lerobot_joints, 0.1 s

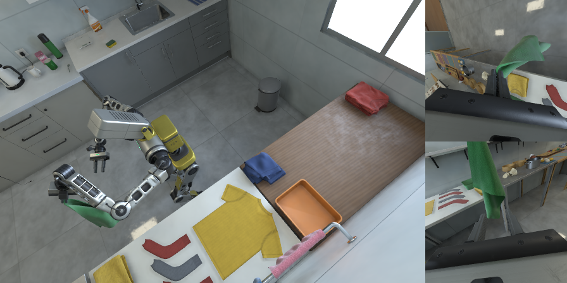R joints 72 74 -92 125 -33 8 -75, 433 -119 194, 48 84 -26, 87 -49 2, 41. L joints 101 23 -52 89 63 -113 124, 529 127 442, 61 0 -79, -76 29 -59, 3. Torso joints 375. Base. Camera -34 820 1345, -18 -48 -86, -82 56 -14
{"right_j1.pos": 72.2, "right_j2.pos": 73.9, "right_j3.pos": -92.0, "right_j4.pos": 124.6, "right_j5.pos": -33.2, "right_j6.pos": 7.6, "right_j7.pos": -75.2, "right_grip.pos": 37, "left_j1.pos": 100.9, "left_j2.pos": 23.4, "left_j3.pos": -52.4, "left_j4.pos": 88.8, "left_j5.pos": 62.7, "left_j6.pos": -113.1, "left_j7.pos": 124.4, "left_grip.pos": 3, "t1.pos": 375.2, "forward.pos": 0.0, "left.pos": 0.0, "turn_left.pos": 0.0}

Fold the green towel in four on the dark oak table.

{"right_j1.pos": 73.8, "right_j2.pos": 73.7, "right_j3.pos": -93.8, "right_j4.pos": 124.7, "right_j5.pos": -33.3, "right_j6.pos": 6.9, "right_j7.pos": -73.5, "right_grip.pos": 37, "left_j1.pos": 102.8, "left_j2.pos": 22.2, "left_j3.pos": -55.6, "left_j4.pos": 85.8, "left_j5.pos": 66.8, "left_j6.pos": -113.1, "left_j7.pos": 128.9, "left_grip.pos": 2, "t1.pos": 374.5, "forward.pos": 0.0, "left.pos": 0.0, "turn_left.pos": 0.0}
